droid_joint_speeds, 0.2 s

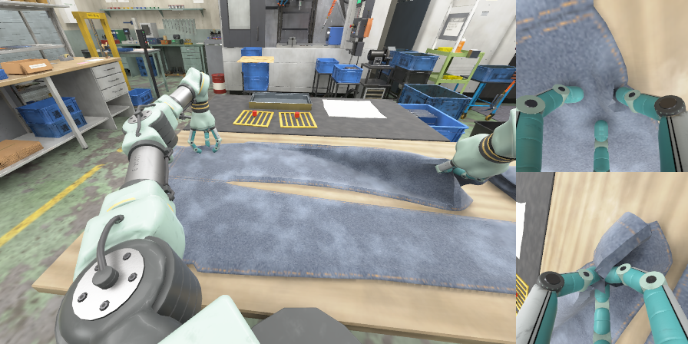R joints 97 -3 -84 47 -129 70 11, 748 102 106, 63 30 -72, -65 -31 -70, 4, tips 0 -10 144, 9 5 142, -9 5 143. L joints 100 76 -85 41 -144 126 -21, 362 753 16, 0 0 -100, 51 86 1, 46, tips 0 27 147, 27 -17 145, -28 -17 145. Torso joints 176. Base. Head 52 36. Camera 79 71 408, 50 64 -58, 78 -62 0

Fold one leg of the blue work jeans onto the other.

[0.00, 0.00, 0.00, -0.01, 0.00, 0.00, 0.00, 0.93, 0.000, 0.000, 0.000, 0.000, 0.000, 0.000, 0.000, 0.000, 0.000, 0.00, 0.00, 0.00, -0.01, 0.00, 0.00, 0.00, 0.70, 0.000, -0.013, 0.000, -0.024, 0.023, 0.001, 0.024, 0.026, 0.001, 0.000, 0.000, 0.000, 0.00, 0.00, 0.00]
